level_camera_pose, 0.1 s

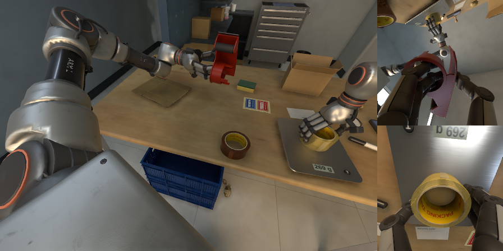R 489 442 384, 0 100 0, -100 0 7, 93, tips 0 -54 145, 23 52 146, 0 56 146, -23 51 146. L 114 264 568, 87 1 -49, 45 -42 79, 16, tips 0 35 144, 23 -10 147, 0 1 144, -23 -10 147. Base. Camera 495, 0 71 70, 100 0 0
R622610346500600500400500507093t500500500i500500500m500500500r500500500 L528566392587501451545458579016t500500500i500500500m500500500r500500500 B500500500

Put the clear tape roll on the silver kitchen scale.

R622611346500600500400500507078t500536495i500478499m500477500r500479499 L529566392587501451545458579001t500460484i500523488m500515491r500526486
